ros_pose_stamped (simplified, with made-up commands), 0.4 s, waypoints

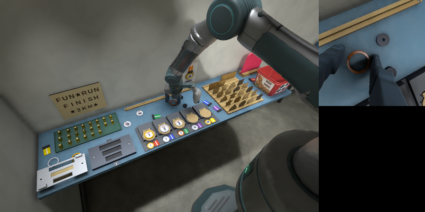R 648 -115 15, 7 -28 -96, -85 -52 9, 53. Base. Camera 195 440 733, 51 -46 -73, -67 -74 0
pose: {position: {x: 0.6482, y: -0.1154, z: 0.0152}, orientation: {x: 0.867, y: -0.476, z: 0.099, w: 0.107}}
gripper: {position: 0.0530}
base: {forward: 0.0000, left: 0.0000, turn_left: 0.000}

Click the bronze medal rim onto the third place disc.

pose: {position: {x: 0.6481, y: -0.1158, z: 0.0140}, orientation: {x: 0.867, y: -0.476, z: 0.098, w: 0.109}}
gripper: {position: 0.0380}
